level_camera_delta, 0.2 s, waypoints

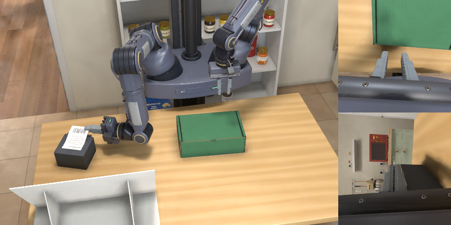R -372 1125 1328, -97 7 24, 10 99 13, 0. L 156 1016 1392, 0 100 0, -100 0 -6, 24. Base. Camera 1218, -3 62 78, 100 5 0

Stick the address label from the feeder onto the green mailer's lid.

R500489498510500498500 L500500500 B501500500
